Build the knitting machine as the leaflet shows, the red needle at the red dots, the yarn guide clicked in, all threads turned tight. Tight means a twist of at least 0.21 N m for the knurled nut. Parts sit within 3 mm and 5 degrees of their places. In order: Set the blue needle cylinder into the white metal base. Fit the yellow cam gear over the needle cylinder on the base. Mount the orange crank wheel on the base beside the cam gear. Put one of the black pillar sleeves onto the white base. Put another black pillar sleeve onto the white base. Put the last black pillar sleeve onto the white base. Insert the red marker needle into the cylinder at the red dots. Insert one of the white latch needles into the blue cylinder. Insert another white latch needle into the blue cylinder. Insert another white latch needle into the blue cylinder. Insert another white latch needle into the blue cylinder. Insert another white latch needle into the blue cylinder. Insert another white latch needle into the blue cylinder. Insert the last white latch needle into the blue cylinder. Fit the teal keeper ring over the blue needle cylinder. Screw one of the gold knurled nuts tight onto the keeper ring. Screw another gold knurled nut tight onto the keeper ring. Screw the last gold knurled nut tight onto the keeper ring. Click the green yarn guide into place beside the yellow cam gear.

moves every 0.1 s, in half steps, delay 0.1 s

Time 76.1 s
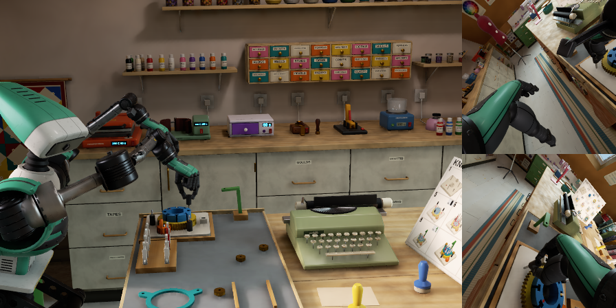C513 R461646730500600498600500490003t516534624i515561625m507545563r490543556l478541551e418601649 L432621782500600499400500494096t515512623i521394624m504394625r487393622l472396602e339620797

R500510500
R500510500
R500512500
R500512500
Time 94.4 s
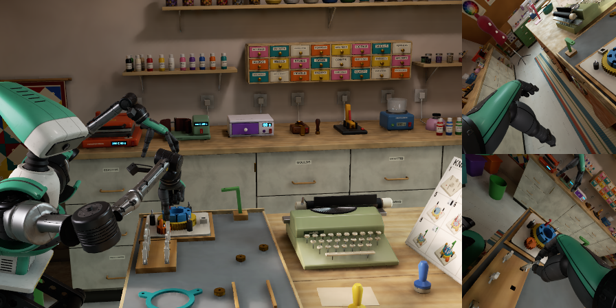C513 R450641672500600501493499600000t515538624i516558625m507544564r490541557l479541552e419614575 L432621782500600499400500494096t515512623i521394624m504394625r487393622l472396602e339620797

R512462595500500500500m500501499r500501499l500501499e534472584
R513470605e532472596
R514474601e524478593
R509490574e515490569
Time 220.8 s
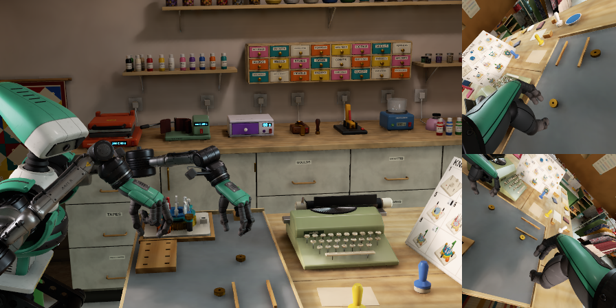C513 R448621580500600501600500492030t515524624i524569625m507569625r490541566l479539560e366619541 L499647647499600500418499557038t515479625i523427626m506427625r490460566l479461560e423616722

R492502450500502500500 L513550489e501506488
R495506478 L504530502
L502510504
L502498504500500500500
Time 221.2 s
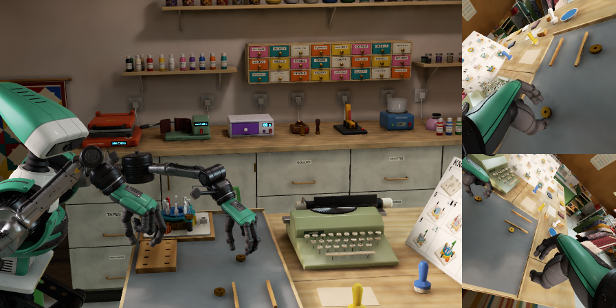C513 R447621567499600501600501490030t515524624i524569625m507569625r490541566l479539560e361622540 L502658642500600499419501559038t515479625i523427626m506427625r490460566l479461560e423618716

hold
hold
hold
hold
R502498502 L500500502
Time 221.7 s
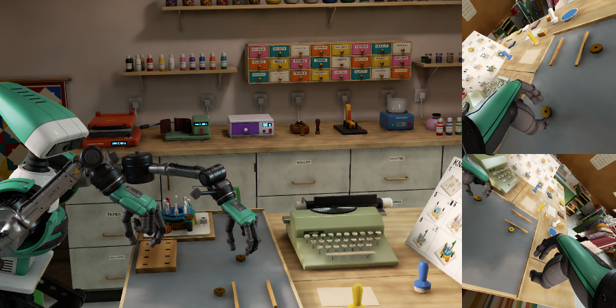C513 R447621567499600501599501490030t515524624i524569625m507569625r490541566l479539560e361622540 L502658642500600500419500559038t515479625i523427626m506427625r490460566l479461560e423618716

L500500504
hold
hold
hold
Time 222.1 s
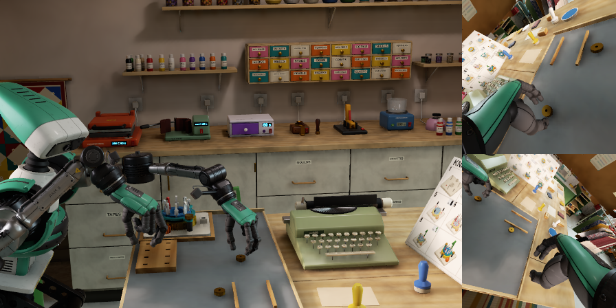C513 R447621567499600501599501490030t515524624i524569625m507569625r490541566l479539560e361622540 L502658643500600499419501559038t515479625i523427626m506427625r490460566l479461560e423618717

L498510498
L498522498
L498528500
L498526500
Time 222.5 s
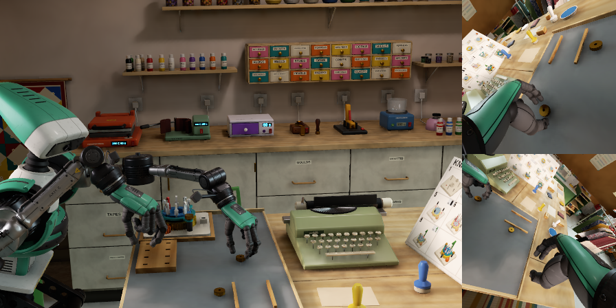C513 R447621567499600501599501490030t515524624i524569625m507569625r490541566l479539560e361622540 L502661642500600500419500559038t515479625i523427626m506427625r490460566l479461560e423619717

L498516500
hold
hold
Lt500496500i500504500m500503500
L500500500t500490500i500509500m500508500
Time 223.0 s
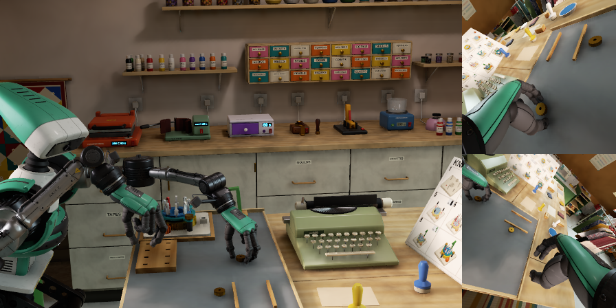C513 R447621567499600501599501490030t515524624i524569625m507569625r490541566l479539560e361622540 L502664642500600499419501559038t515479625i523427626m506427625r490460566l479461560e423621718

Lt500494500i500506500m500506500
Lt501494499i500503499m500503499r500500499l500500499
Lt501489497i500505498m500505498r500500497l500500497
Ll501500497
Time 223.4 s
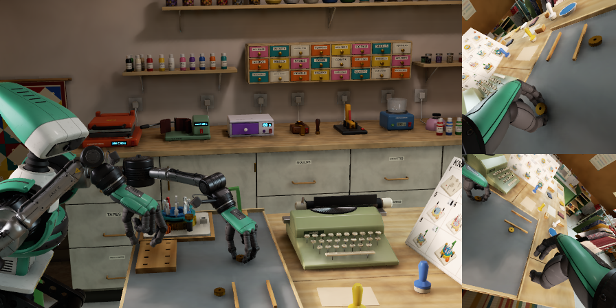C513 R447621567499600501599501490030t515524624i524569625m507569625r490540566l479539560e361622540 L502664642500600499419501559024t515472625i523434626m506433625r490460566l479461560e423621717

Lt500493498m500503499r500500497
Lt500492498i499505499m500504499r500500497l501499497
Lr500500497
Lt501492498r500500497l500500498
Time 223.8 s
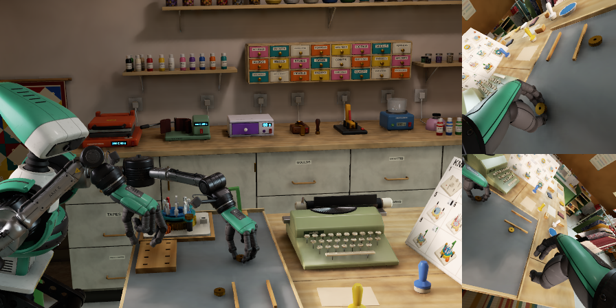C513 R447621567499600501599501490030t515524624i524569625m507569625r490541566l479539560e361622540 L502664642500600499419500559021t515470624i524435625m506434625r490460562l479460556e423621717

Lr500500497l500500498
L500496502
L496480508t501490498i499505499m500505499r500499497l500499498
L489462522500498500500l500499498
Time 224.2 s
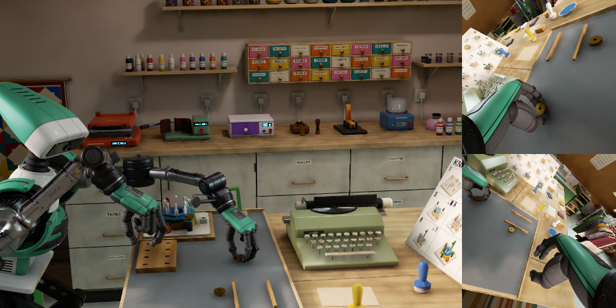C513 R447621567499600501599501490030t515524624i524569625m507569625r490541566l479539560e361622540 L502664643500600500419500559021t515470624i524435625m506434625r491460559l479460553e423621718

L474456555500494500500i499506498m500505498
L460458588500490500500t501489497m500506498r499499499l500499499e493472614
L451458606500488500500t502488497i499507499e480470627
L447460608500488502500t502486496i499507499r499498499e471476619
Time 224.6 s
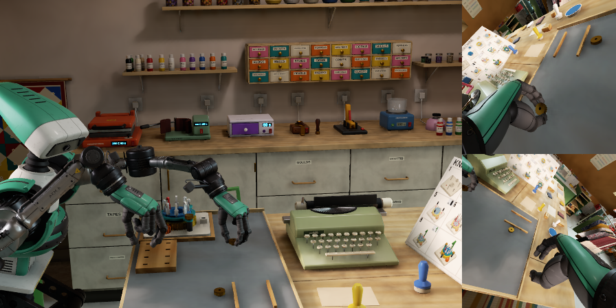C513 R447621567499600501599501490030t515524624i524569625m507569625r490541566l479539560e361622540 L497656653501600500417501556020t515470624i524435625m506435625r490459557l478459551e422616733

L447460606500488502500e463482608
L449458606500488502500t501487496i499507498e455486602
L449460606500488502500m499506497e450486594
L449460606500488502500e444490588
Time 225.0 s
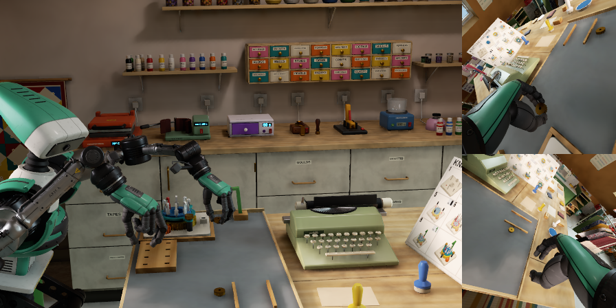C513 R447621567499600501599501490030t515524624i524569625m507569625r490541566l479539560e361622540 L485647679501600499412502547020t515470624i524435626m506435625r490457556l478458551e415612757

L447458608500488502500e438492581
L447458608500488502500e433490575
L449460606502488502500
L449462606502488502500
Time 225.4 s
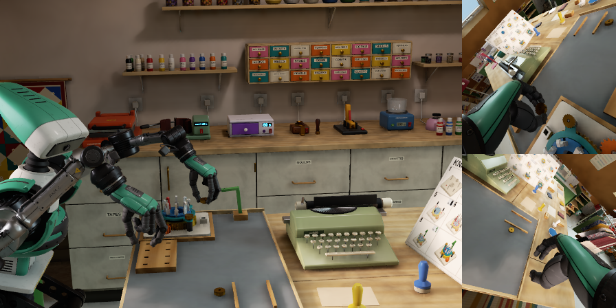C513 R447621567499600501599501490030t515524624i524569625m507569625r490541566l479539560e361622540 L474638702501600499408502538020t515470624i524436625m506435624r490457556l478458551e401610775

L449468608500488502500
L449480604500488502500
L460514580500490502500
L474548555
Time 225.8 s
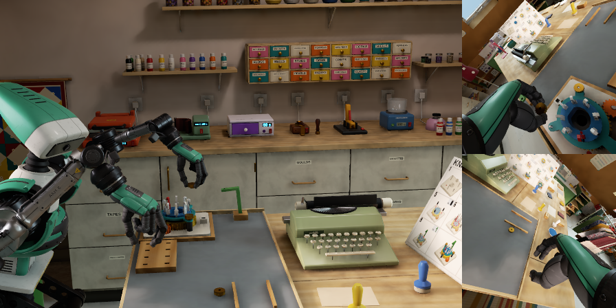C513 R447621567499600501599501490030t515524624i524569625m507569625r490541566l479539560e361622540 L463633723502600499405502530020t515470624i524436625m506435624r490457556l478458551e384612788

L487564527
L496558510
L500534502
L500510500
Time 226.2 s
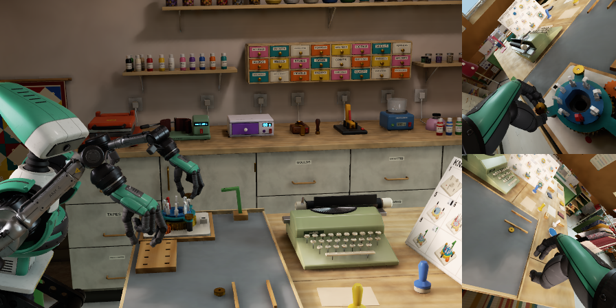C513 R447621567499600501599501490030t515524624i524569625m507569625r490541566l479539560e361622540 L461644728501600499404501529020t515470624i524436625m506435624r490457556l478458551e376617792

hold
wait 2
L500500500
L500502500500500502500
L500504502498500502500
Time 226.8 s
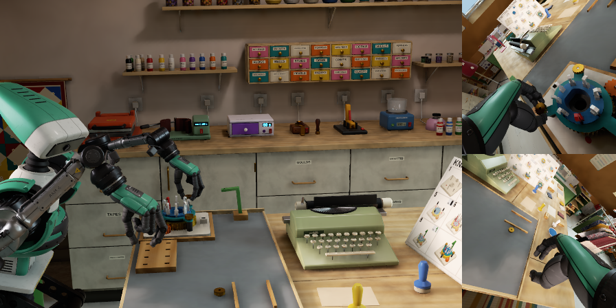C513 R447621567499600501599501490030t515524624i524569625m507569625r490540566l479539560e361622540 L461646728500600499404501529020t515470624i524436625m506435624r490457556l478458551e376617793

L500506502e494492502
L500508502e494492502
L500506500t500487496m501505498e500502500
L500508500e498506502
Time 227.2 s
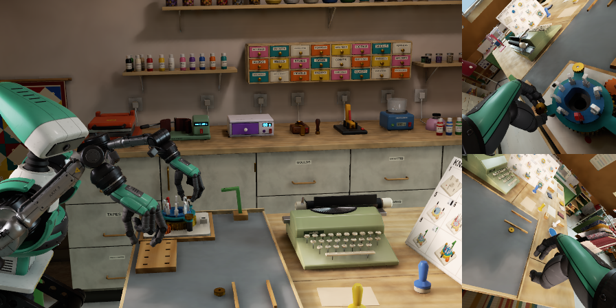C513 R447621567499600501599501490030t515524624i524569625m507569625r490541566l479539560e361622540 L461647729500600498404500529020t515470624i524436625m506435624r490457556l478458551e375616793

L500508500
L500506500
L498510500
L500508500
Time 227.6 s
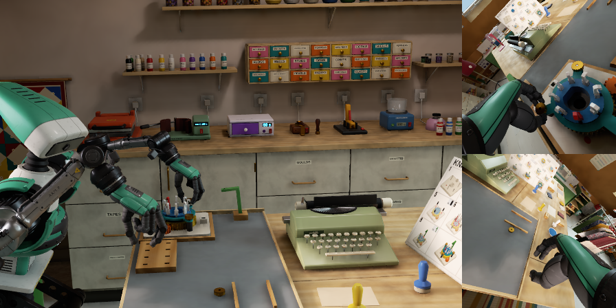C513 R447621567499600501599501490030t515524624i524569625m507569625r490540566l479539560e361622540 L461649729500600498404500529020t514470624i524436625m507434624r490457556l478458551e375617793

L500504500
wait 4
L500502500
hold
hold
L504500498502500500500t502490498i499505499m499505499
L508500498t501497500i500502500m500502500
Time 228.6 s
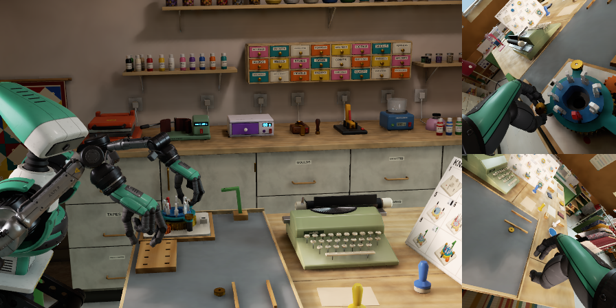C513 R447621567499600501599501490030t515524624i524569625m507569625r490540566l479539560e361622540 L461650729500600498404500529020t514470624i524436625m507435624r490457556l478458551e375618793

L512500497502500498500t500500499i500499500m500499500
L514500497502500498500t500500499i500497500m501497500
L516500505502500500500i500496500m500496500
L517500513t500497499i500496500m500496500
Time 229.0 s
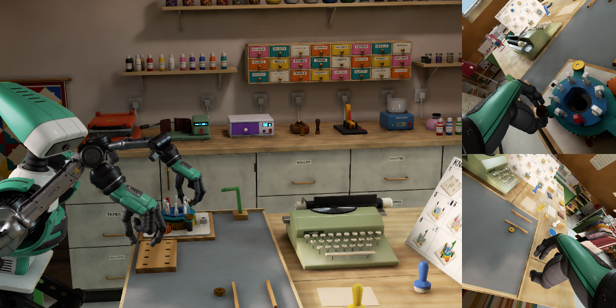C513 R447621567499600501599501490030t515524624i524569625m507569625r490540566l479539560e361622540 L462650728500600500404501529027t514477625i524435625m507434624r490457556l478458551e377617792

L521500513m500498500
L524500507t499493499m500501500
L524500499t500491499
L522500491t501491499
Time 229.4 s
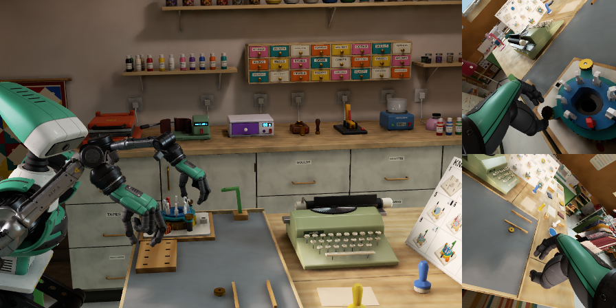C513 R447621567499600501599501490030t515524624i524569625m507569625r490540566l479539560e361622540 L466650730500600500404500529034t513480625i524432625m507431624r490457556l478458551e378617791

L517500483t503491499
L511498476t505492499
L503498472
L495500474t508497500
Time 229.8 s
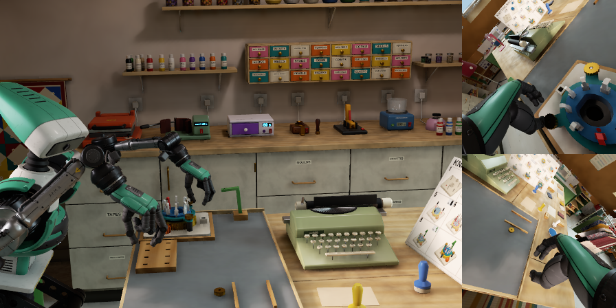C513 R447621567499600501599501490030t515524624i524569625m507569625r490540566l479539560e361622540 L470650728500600500404500529025t509472623i524432625m507433624r490457556l478458551e382617790

L485500477t508501501
L479500483t507505501
L476502493t504508502
L476502501t502510502
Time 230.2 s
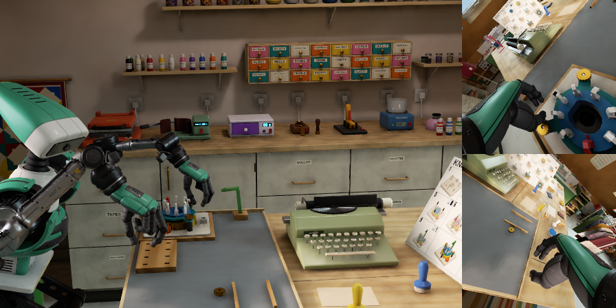C513 R447621567499600501599501490030t515524624i524569625m507569625r490540566l479539560e361622540 L468650724500600500404500529018t517465622i524432625m507433624r490457556l478458551e383617789

L478502509t499512502
L481502515t496513502
L489500522t494511502
L497500526t493508501
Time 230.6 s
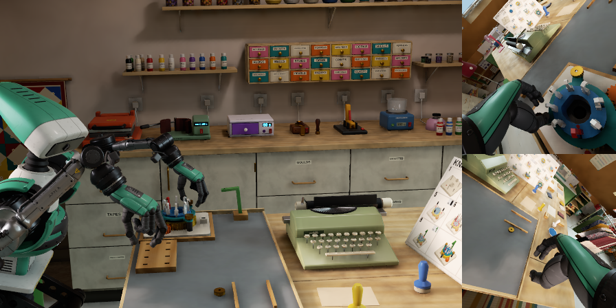C513 R447621567499600501599501490030t515524624i524569625m507569625r490540566l479539560e361622540 L464650725500600500404500529026t521473624i524432625m507433624r490457556l478458551e380617791

L505500526t492504500
L511500523t492499500
L517500513t495497500
L522500505t498495499
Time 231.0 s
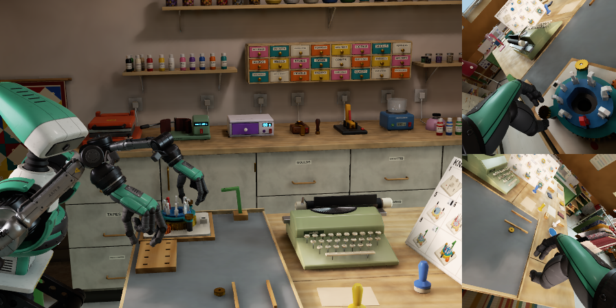C513 R447621567499600501599501490030t515524624i524569625m507569625r490540566l479539560e361622540 L464650730500600500404500529034t513481625i524432625m507433624r490457556l478458551e377618792

L520500497t501495499
L518500491t503494499e516494493
L515498485t505493499e518492491
L511498478t506493500e518496491
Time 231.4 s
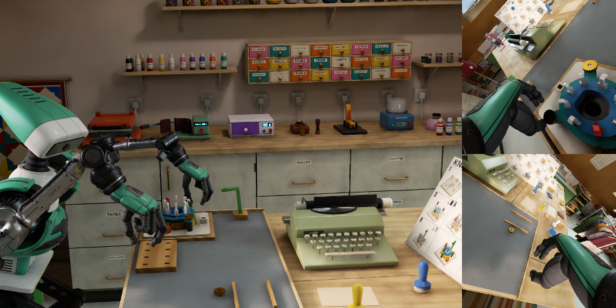C513 R447621567499600501599501490030t515524624i524569625m507569625r490540566l479539560e361622540 L468650730500600500404500529032t509479624i524432625m507433624r490457556l478458551e380617791

L503498474t506495500e514496493
L493500474t508496500e510498494
L483500477t508500501e502498498
L479502483t508505501e496500502
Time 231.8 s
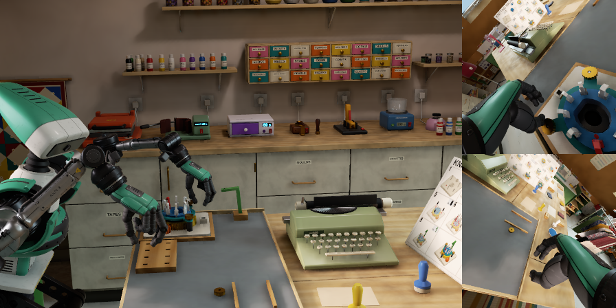C513 R447621567499600501599501490030t515524624i524569625m507569625r490540566l479539560e361622540 L470650726500600500404500529021t511468623i524432625m507433624r490457556l478458551e383617789

L474502493t505508502e488496505
L474504501t502510502e484504509
L478502509t499511502e482504509
L481502517t497512502
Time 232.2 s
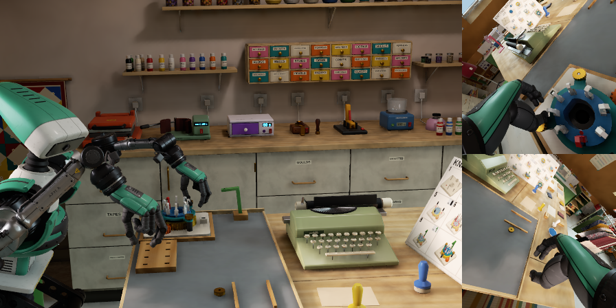C513 R447621567499600501599501490030t515524624i524569625m507569625r490540566l479539560e361622540 L466650723501600500404501529020t520467623i524432625m507433624r490457556l478458551e382616790

L487500523t494510501
L493502524t493507501
L505500524t492503500
L513500521t493499500
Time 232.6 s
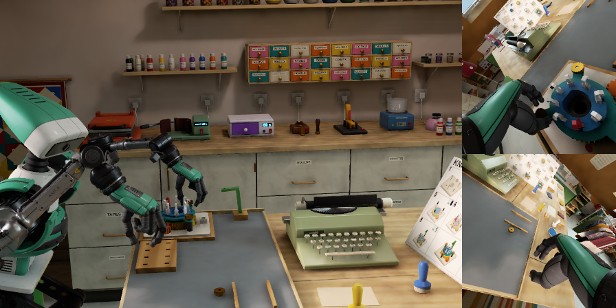C513 R447621567499600501599501490030t515524624i524569625m507569625r490540566l479539560e361622540 L463650727500600500404500529033t519480625i524432625m507433624r490457556l478458551e378617792

L517500513t496497499
L520500507t497494499
L520500499t499494499
L518500491t501494499
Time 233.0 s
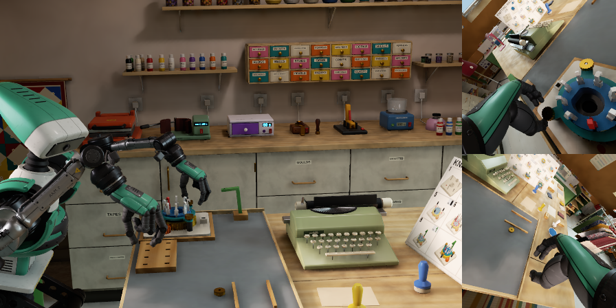C513 R447621567499600501599501490030t515524624i524569625m507569625r490540566l479539560e361622540 L466650730500600500404500529033t511481625i524432625m507433624r490457556l478458551e378617792

L515500483t503495500
L511500480t505495500
L501498476t507495500
L493500474t508496500
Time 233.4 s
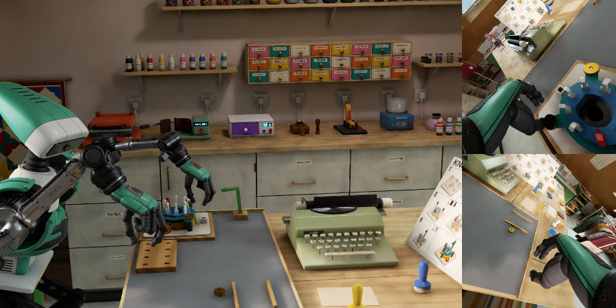C513 R447621568499600501599501490030t515524624i524569625m507569625r490540566l479539560e361622540 L470650728500600500404500529028t508476624i524432625m507433624r490457556l478458551e382617790

L485500475t510499501
L477502481t510504501
L474502491t508508502
L474502501t504510502
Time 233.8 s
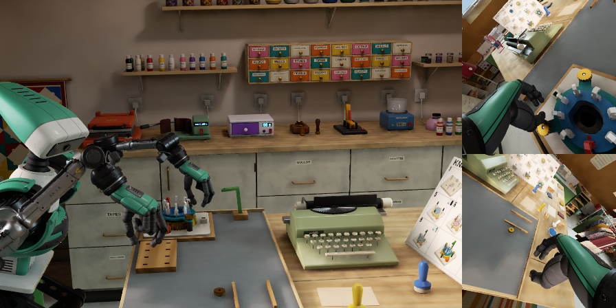C513 R447621567499600501599501490030t515524624i524569625m507569625r490540566l479539560e361622540 L468650724500600500404500529018t515465622i524432625m507433624r490457556l478458551e383617789

L477502511t500511502
L481502517t497511502
L487502521t495509501
L493502524t493507501
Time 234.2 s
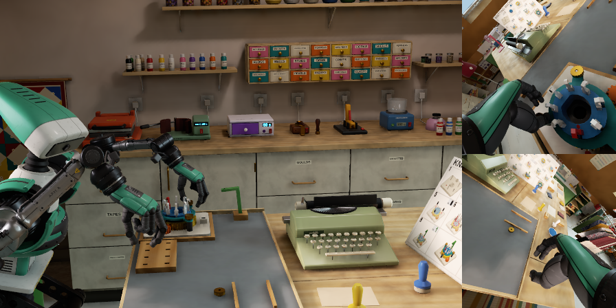C513 R447621567499600501599501490030t515524624i524569625m507569625r490540566l479539560e361622540 L464650725500600500404500529027t522474624i524432625m507433624r490457556l478458551e380617791

L499500518t492503500
Lt492500500
Lt495497499
Lt497496499
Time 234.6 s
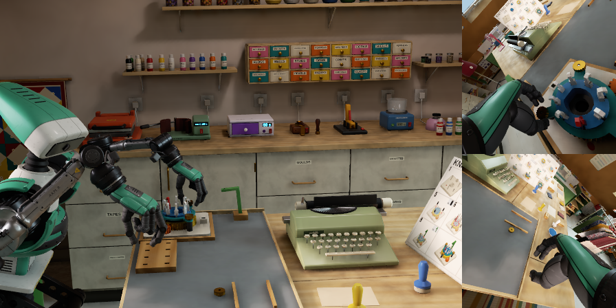C513 R447621567499600501599501490030t515524624i524569625m507569625r490540566l479539560e361622540 L463650728500600500404500529034t514481625i524432625m507433624r490457556l478458551e377618792

L500500502t498494499
L506500508t499494499
L511500515t500493499
L519500513t500492499
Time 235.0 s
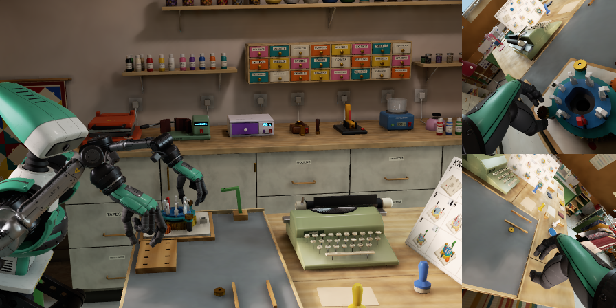C513 R447621567499600501599501490030t515524624i524569625m507569625r490540566l479539560e361622540 L463651729500600500404500529033t512480624i524432625m507433624r490457556l478458551e377618792

L522500507t501491499
L522500499t501491499
L522498491t503491499e518488491
L517498483t504492499e518490491
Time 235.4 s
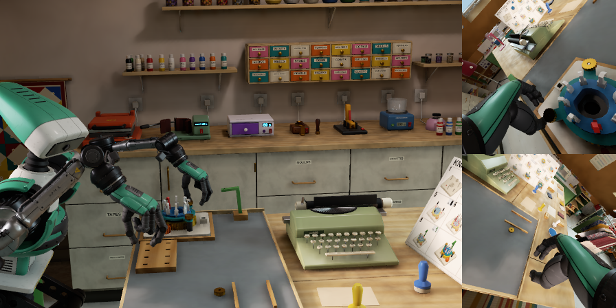C513 R447621567499600501599501490030t515524624i524569625m507569625r490540566l479539560e361622540 L468651730500600500404500529029t510476624i524432625m507433624r490457556l478458551e379618791

L511498476
L501500474t505496500
L495500476t506499500
L493500482t506503501
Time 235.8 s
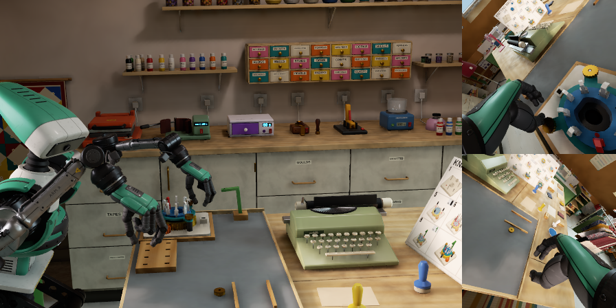C513 R447621567499600501599501490030t515524624i524569625m507569625r490540566l479539560e361622540 L470651727500600500404500529020t511467623i524432625m507433624r490457556l478458551e383617789

Lt506506501
Lt504508502
Lt503509502
Lt502511502
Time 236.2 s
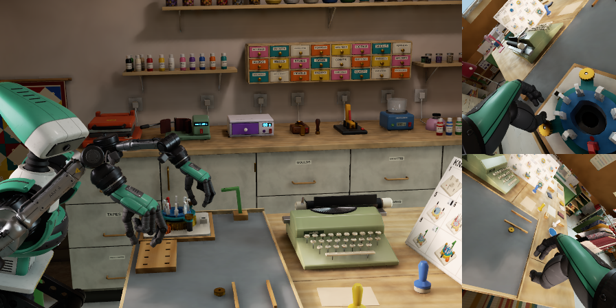C513 R447621567499600501599501490030t515524624i524569625m507569625r490540566l479539560e361622540 L470650725500600500404500529020t516467623i524432625m507433624r490457556l478458551e384617789

Lt501512502
Lt500513502
Lt499513502
Lt498514502
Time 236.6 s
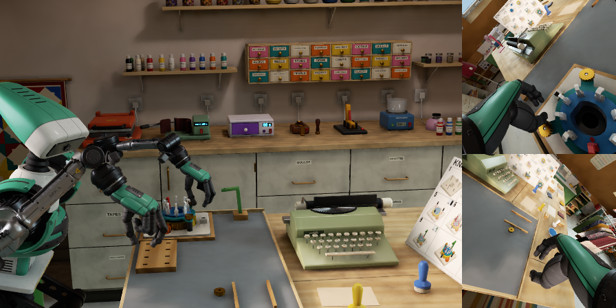C513 R447621567499600501599501490030t515524624i524569625m507569625r490540566l479539560e361622540 L470650725500600500404500529022t518469623i524432625m507433624r490457556l478458551e384617789

Lt497515502
L492502500t497516502
L486502497t496517502
L482502497t496518502
L482502499t496519502
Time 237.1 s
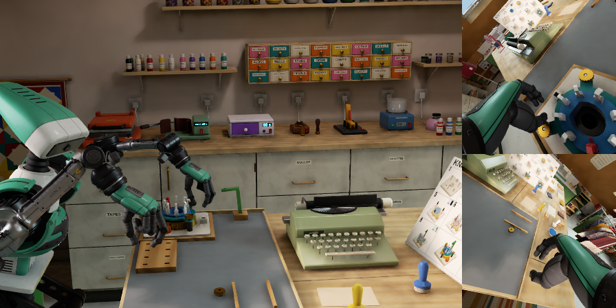C513 R447621567499600501599501490030t515524624i524569625m507569625r490540566l479539560e361622540 L469650724500600500404500529022t516469623i524432625m507433624r490457556l478458551e384617789

L482502501t495520502
L482504505t494520501
L484504509t492517500
L486502509t491510500
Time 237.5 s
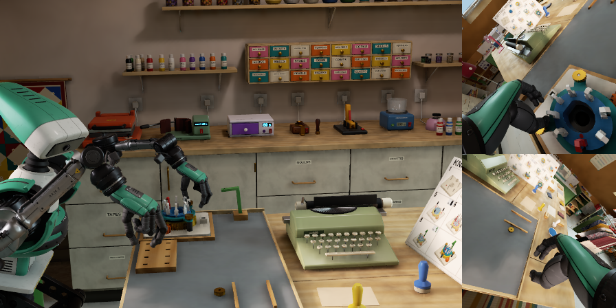C513 R447621567499600501599501490030t515524624i524569625m507569625r490540566l479539560e361622540 L466650723500600500404500529033t518480625i524432625m507433624r490457556l478458551e382617789

L490500510t492503500
L492500510t495496500
L492500508t502488499
L492498508t504486499
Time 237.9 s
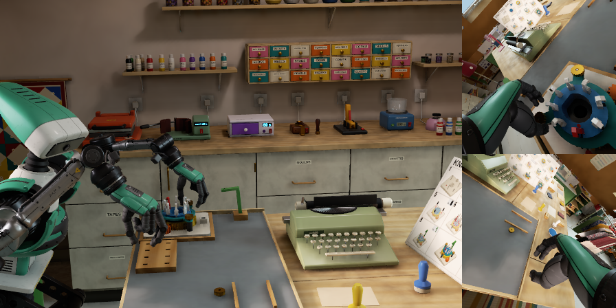C513 R447621567499600501600501490030t515524624i524569625m507569625r490540566l479539560e361622541 L464651725500600500404500528042t510489625i524432625m507433624r490457556l478458551e380617791

L496498510t505486499
L499500512t504488499
L501500512t502488498
L503498512t500489498
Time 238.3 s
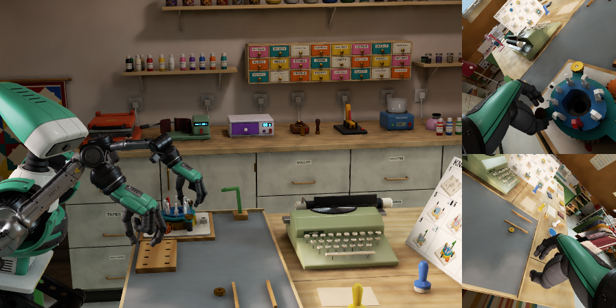C513 R447621567499600501599501490030t515524624i524569625m507569625r490540566l479539560e361622540 L462651727500600500404500529032t515479625i524432625m507433624r490457556l478458551e378617792

L507498512t498489498
L511500513t497489498
L514500511t497488497
L514498509t496487497
